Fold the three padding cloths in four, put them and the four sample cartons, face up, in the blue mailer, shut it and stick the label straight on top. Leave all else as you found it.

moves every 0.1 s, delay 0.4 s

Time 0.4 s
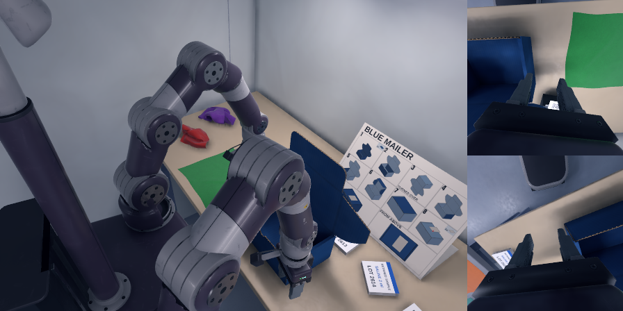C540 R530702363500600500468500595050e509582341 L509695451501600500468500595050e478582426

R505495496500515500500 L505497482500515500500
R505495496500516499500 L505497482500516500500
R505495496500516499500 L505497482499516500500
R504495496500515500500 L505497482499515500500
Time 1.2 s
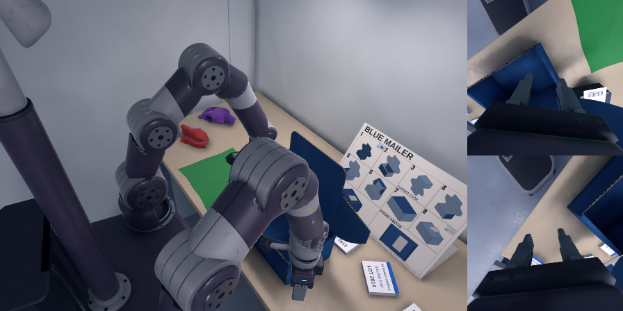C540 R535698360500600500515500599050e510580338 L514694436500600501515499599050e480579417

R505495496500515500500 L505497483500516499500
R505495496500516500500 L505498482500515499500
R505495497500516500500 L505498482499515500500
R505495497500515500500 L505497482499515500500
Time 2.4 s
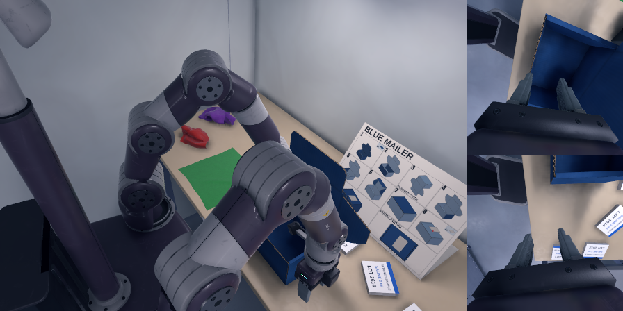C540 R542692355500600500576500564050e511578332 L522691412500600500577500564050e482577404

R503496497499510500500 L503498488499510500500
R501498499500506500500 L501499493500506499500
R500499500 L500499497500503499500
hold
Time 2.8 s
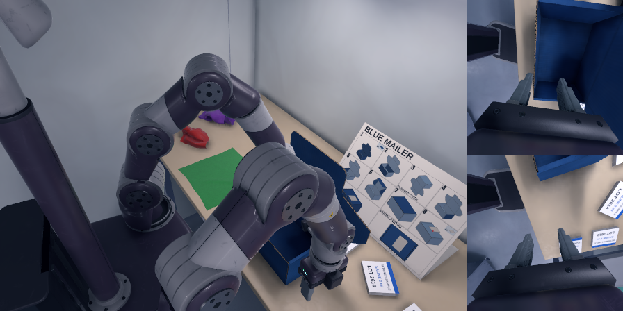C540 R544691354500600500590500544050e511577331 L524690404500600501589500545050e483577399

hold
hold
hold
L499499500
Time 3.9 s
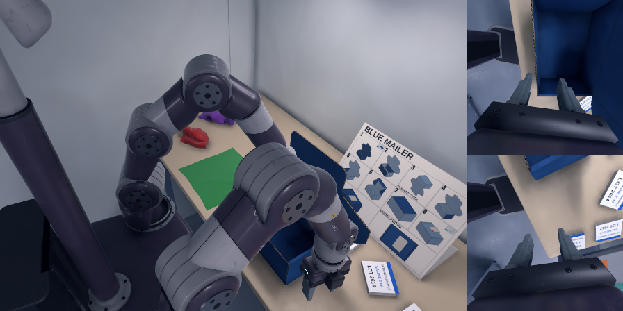C540 R545690353500600500593500538050e511577330 L525690402500600500593500538050e483577398

B501523506
B501531508
B501539510
B501547511
B502553513
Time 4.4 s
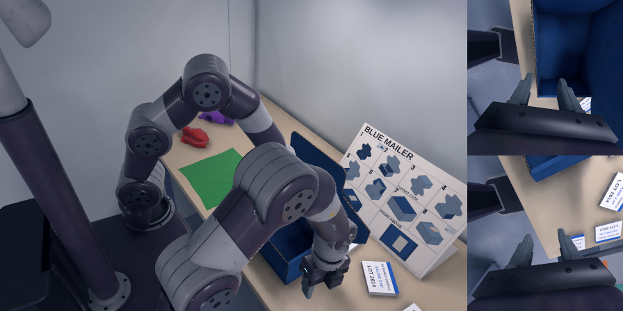C540 R544690355499600500592500538050e510577333 L524689404500600501593500538050e482577400

B502558514
B502562515
B502566516
B502568517
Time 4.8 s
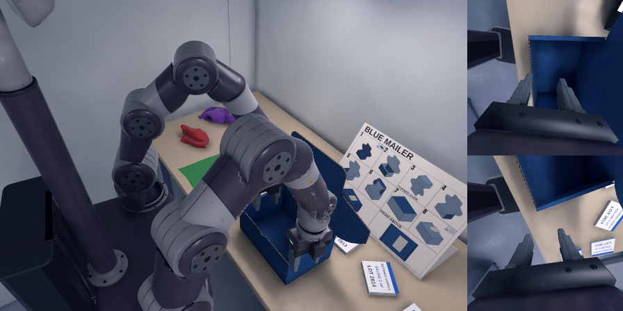C540 R538690375499600500591500541050e504577351 L516690423500600501591500541050e474577417

B501568517
B501567517
B502565516
B502562515
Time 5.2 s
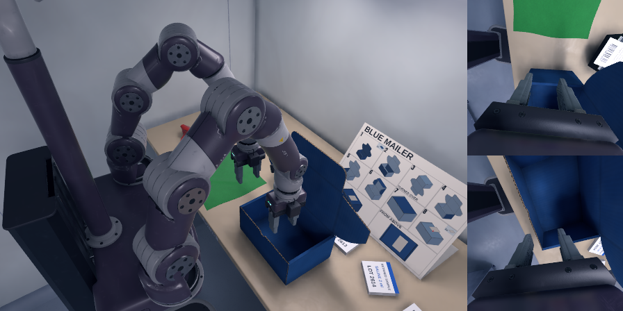C540 R526690405499600500589501545050e494577379 L503690452500600500589500545050e461577444

B502558514
B502553513
B502547512
B501539510
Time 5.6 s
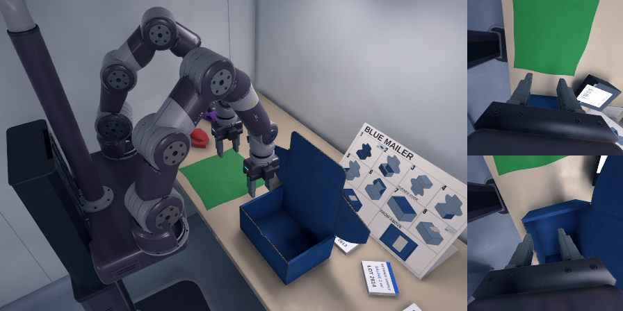C540 R512690437500600500587500549050e481577410 L485689483500600500587500549050e445577473

B501531508
B501522505
B500513503
hold
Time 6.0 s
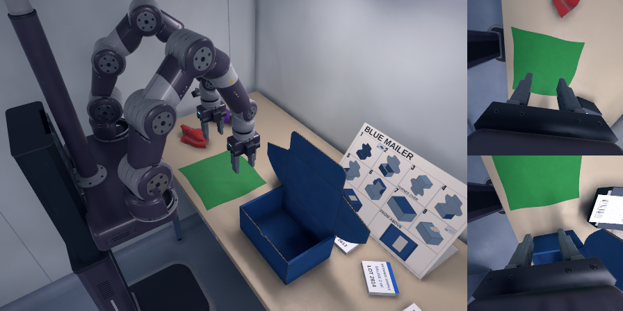C540 R501690460500600500585501553050e470577433 L473690505500600500585500553050e431577495

hold
hold
hold
hold
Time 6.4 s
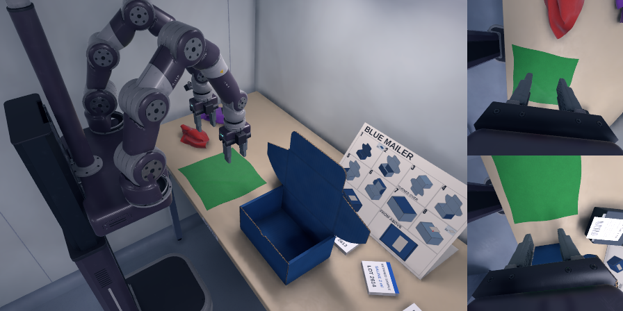C540 R494690472500600500584500554050e465577444 L465690517500600500584500554050e425577504

R498500501 L498501501
R499507499 L499508500
R499517498 L499516499
R500527499 L499527499
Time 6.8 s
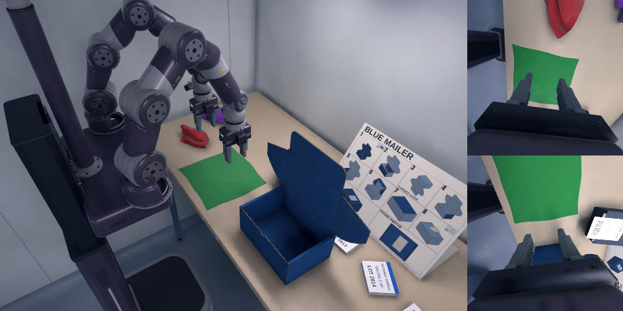C540 R494690472499600500584500555050e465577444 L465689516500600501584500554050e425577505

R500534499 L500534500
R499537499 L500537501
R498538499 L498538500
R498537498 L498538500
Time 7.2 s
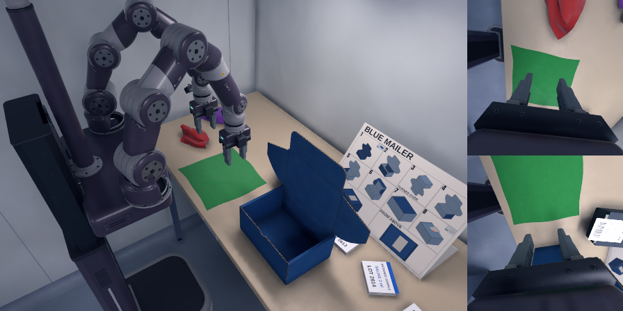C540 R494692472500600500584500555050e467579445 L465692517500600500584500554050e427579505

R498537498 L498538500
R499538499 L499538500
R499536499501500499500 L499536500
R499529499 L499529500
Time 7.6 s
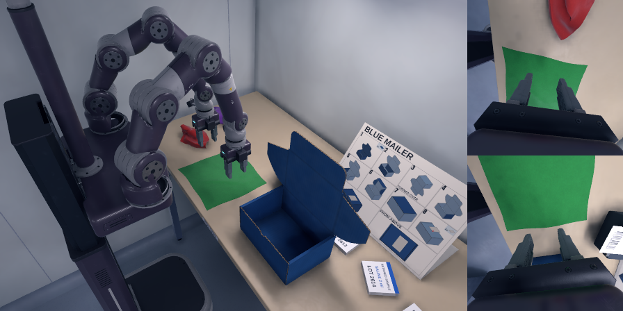C540 R494710472499600499584501554050e474590453 L465710517500600500584500554050e437590508

R499520499 L499521500
R499510499 L499510499
L499502499
hold
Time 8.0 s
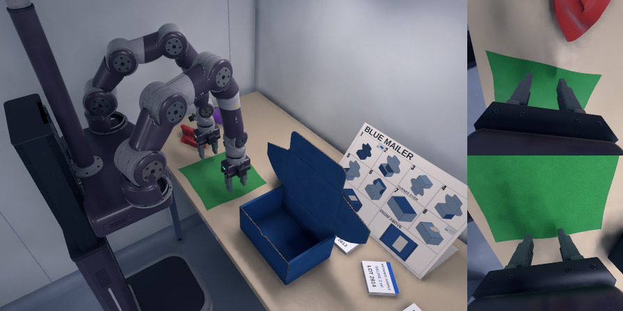C540 R494727472499600500584501554050e480603459 L465727517500600500584500554050e445603511

hold
hold
hold
hold
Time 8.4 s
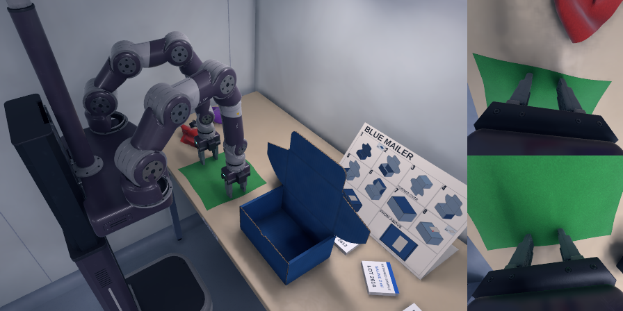C540 R494733472500600500584500554050e482608460 L465733517500600500584500554050e448609512

R500499500
hold
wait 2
R499500500 L499500500
R499501500 L499501500
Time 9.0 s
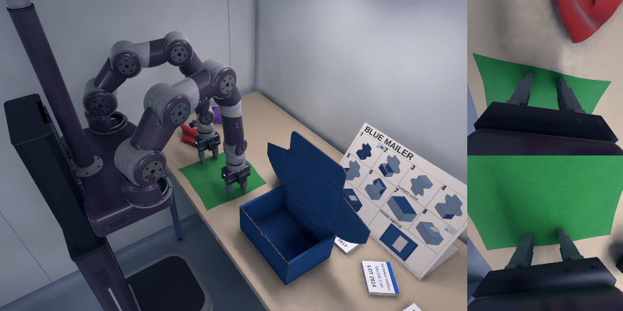C540 R494733472500600500584500554050e482608460 L465733517500600500584500554050e448609512

R499501499 L499501500
R499501499 L499501499
R499502499 L499502499
R499502500 L500502500
R499502500 L499502500
hold
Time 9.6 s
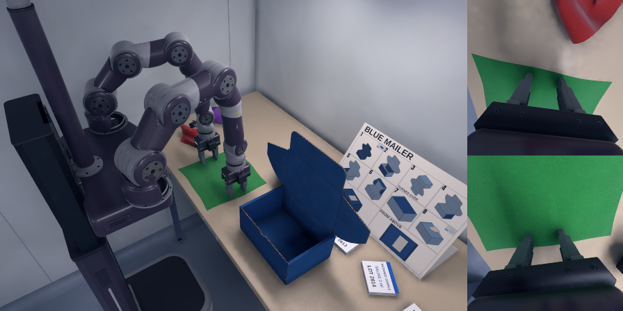C540 R494733472500600500584500554050e482609461 L465734518500600500584500554050e448609512

hold
hold
R499502499500500500497 L499502499499500500497
R499501499
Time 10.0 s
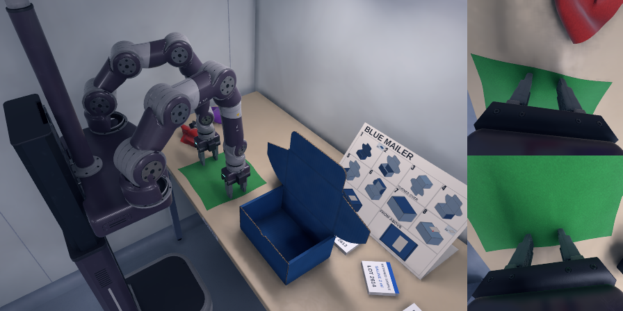C540 R494734472500600500584500554050e482609461 L465734517501600501584499555050e448609512

L499502500500500501497
R499501500500500500497
L499501499500501500497
R499502499500500500497
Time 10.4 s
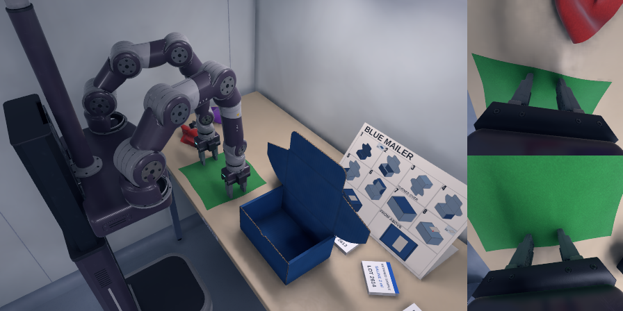C540 R494734472500600500584500554047e482609461 L465734517501600500584499555047e448609512

L498502499499500500497
R499501499500500500497
L498502499500500501497
R499501500500500500497
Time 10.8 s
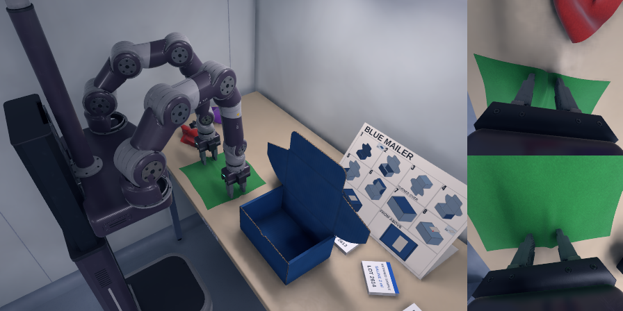C540 R494734472500600500584500555041e482609461 L465734518501600501584499554041e448609512

R499502500 L499502499500500500497
R499502499500501500497
L498502499499500501497
R499501499500500500497
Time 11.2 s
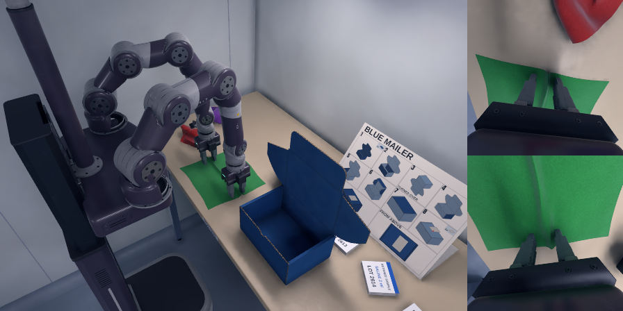C540 R494734472501600500584500555035e482609461 L465734518500600500584499554035e448609512

L498502499500500500497
R499502500500500500497
L498502499500500501497
R499501499500500500497
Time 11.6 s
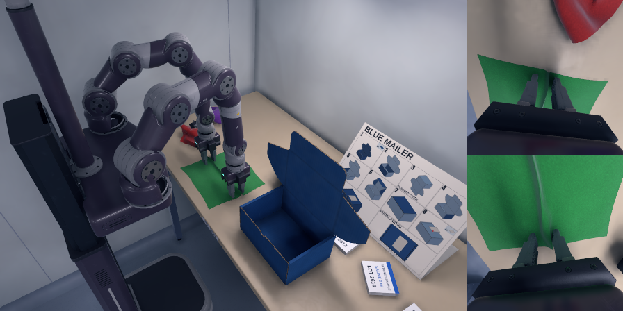C540 R494734472501600500584500554030e482609461 L465734518500600500584500554030e448609512

L499502499499500500497
R499502500500500501497
L498502499500500500497
R499502499500500500497
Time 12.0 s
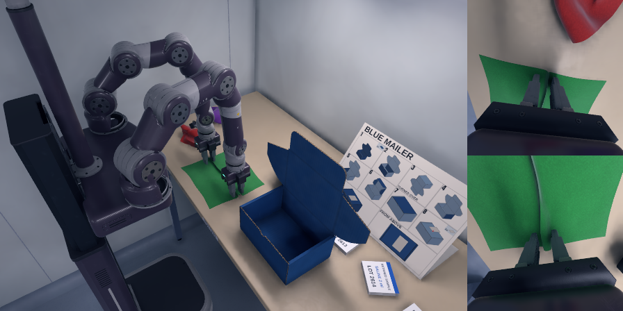C540 R494734472501600500584500554024e482609461 L465734518500600501584499554024e448609512

L498502499500500501497
R499501499500500500497
L498502499499500500497
R499502499500500500497
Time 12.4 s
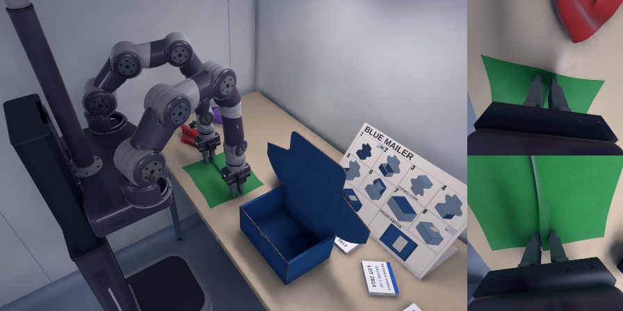C540 R494734472500600500584500554021e482609461 L465734518501600500584499555018e448609512

L498502500500500500497
R499502499500500500497
L499502499500500501497
R499501499
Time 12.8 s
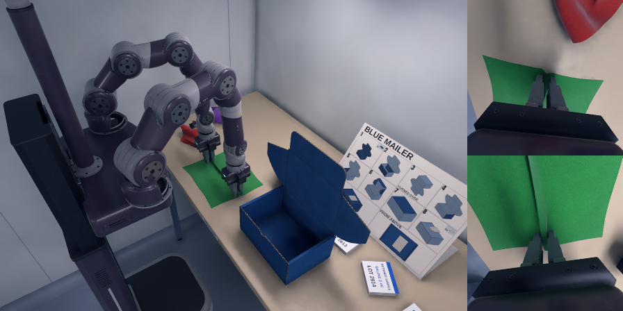C540 R494734472500600500584500554012e482609461 L465734517501600500584499555013e448609512

L498502499500501500497
R499502499
hold
hold
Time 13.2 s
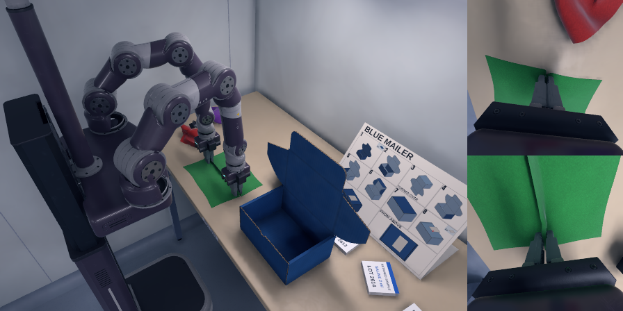C540 R494734472501600500584499554011e482609461 L465734517500600500584500555005e448609512

hold
L499502500500500500508
R499501499
hold
R499502499
L498502499
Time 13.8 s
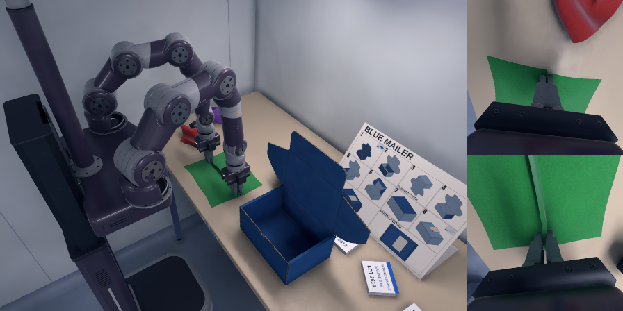C540 R494734472501600500584499554011e482609461 L465734517501600500584499554002e448609512

hold
hold
hold
hold
R499501499
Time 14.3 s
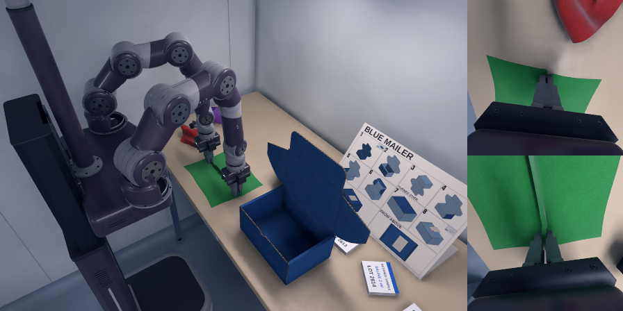C540 R494734472501600500584499554011e482609461 L465734517501600500584499554002e448609512

hold
R499502499
hold
hold
hold
R499502499500500501496 L498502500500500501504
R499502499500500501504
R499502499500500500504
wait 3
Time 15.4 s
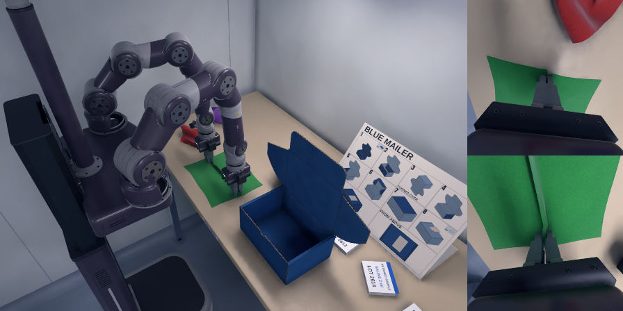C540 R494734472500600500584500554009e482609461 L465734518500600500584499554002e448609512

hold
R498496499 L498497499
R498490499 L498490500
R499482500 L498482501499500500500
R498476501 L498476501
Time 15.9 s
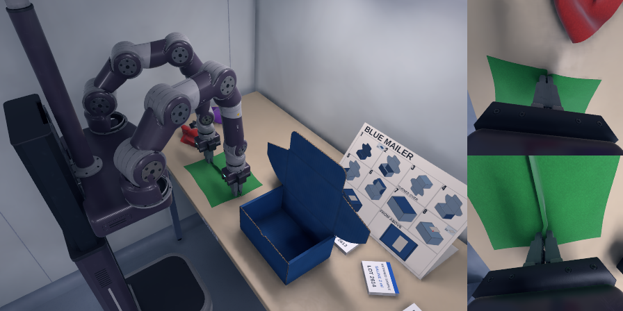C540 R494734472500600500584500554009e482609461 L465734518500600500584499554002e448609512

R496474502 L497475501
R496474503 L497475502
R496475504 L497475504
R495476504 L495476505
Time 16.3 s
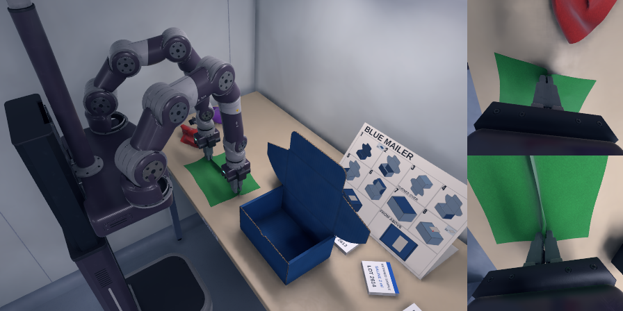C540 R494728472500600500584500554009e481605460 L465728518500600500584500554002e446605512

R493477505 L493477506
R491477507 L491477507
R489478509 L488479508
R487481509 L487481509
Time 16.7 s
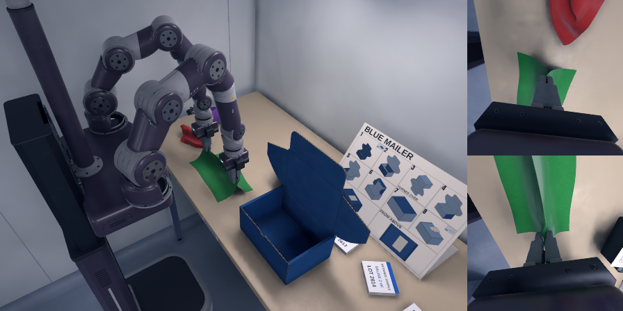C540 R492717474500600500584499554009e476596457 L464717519501600500584500554002e441596512

R489485508 L489485508
R492490506 L492489506
R496495502
L499498500
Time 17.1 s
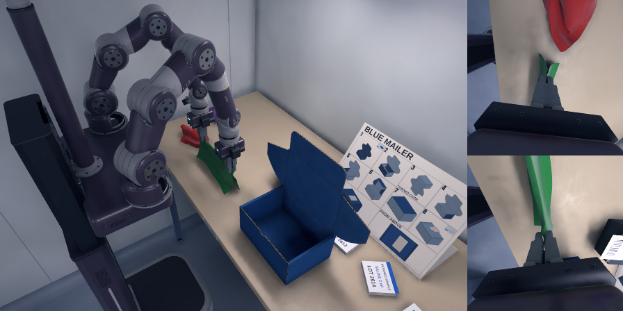C540 R488707478501600500584499554009e470588455 L459708523501600499584500554002e434588512

hold
hold
hold
hold
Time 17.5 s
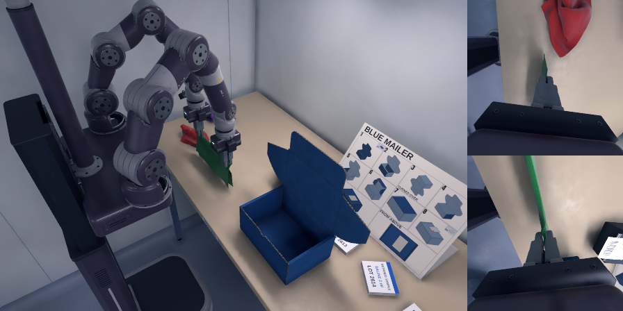C540 R486704480500600500584500554009e466585454 L457704525500600499584500554002e429584513

hold
R499499499
hold
hold
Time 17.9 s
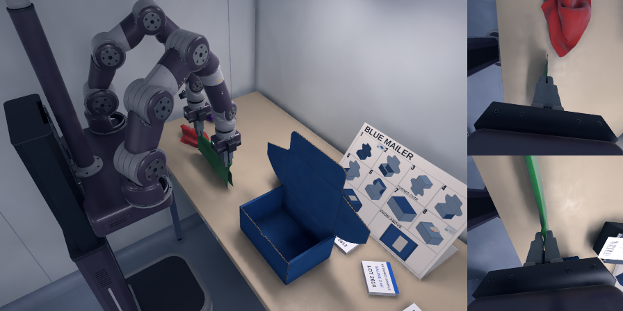C540 R486704480500600500584500554009e466585454 L457704525500600500584500554002e429584513

hold
R500503502 L500502502
R501507505 L501506505
R503510508 L503510508
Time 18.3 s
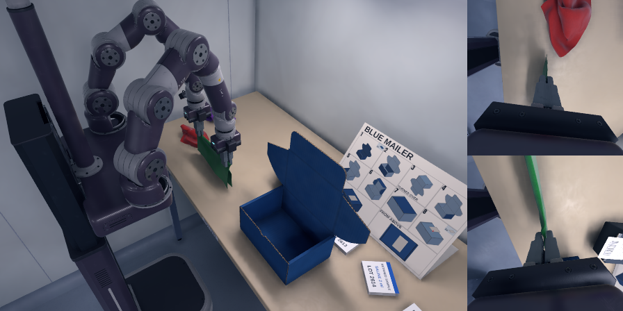C540 R486704480500600500584500554009e466585454 L457704525500600500584500554002e429584513

R505512510500500500500 L504513509
R507514509 L506513508
R509514508 L508513507
R510514507 L510513507
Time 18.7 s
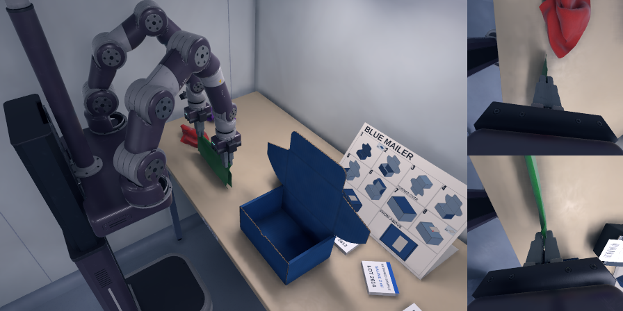C540 R486705481500600500584500554009e467586456 L457705526500600499584500554002e430585514

R511513506 L511513507
R511513507 L511513507
R511513507 L511513507
R511512507 L511513507
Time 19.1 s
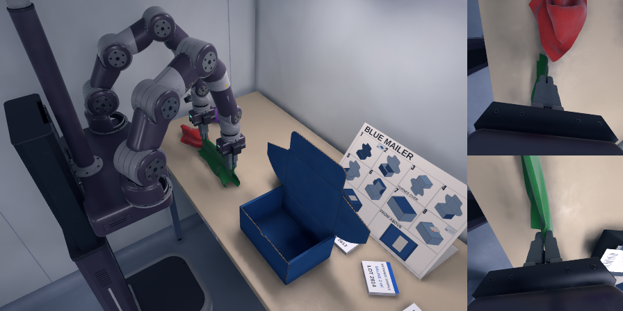C540 R490712486499600499584501554009e470592460 L461712531500600499584501554002e435591518

R511512507 L511513507
R511513507 L511512507
R511513507 L511512507
R511512508 L511513507
